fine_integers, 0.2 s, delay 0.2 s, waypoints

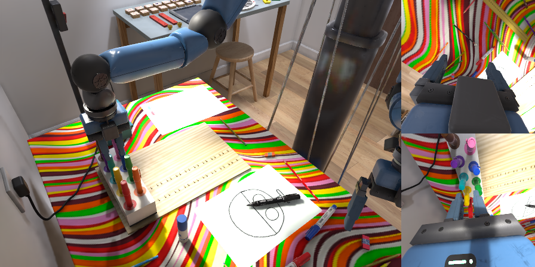R 654 -288 187, 0 -1 -100, -94 35 0, 26. L 507 281 248, 34 9 -94, 26 -97 0, 94. Base. Camera 905 205 711, -57 -47 -67, -64 77 0
65444,-28770,18732,17946,-25749,72,2565,50705,28119,24808,-30222,-4014,-5420,9400,0,0,0

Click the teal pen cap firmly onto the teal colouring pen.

65730,-30357,18732,13847,-28256,40,2565,50714,28140,24763,-30220,-4014,-5420,9400,-29,16,1
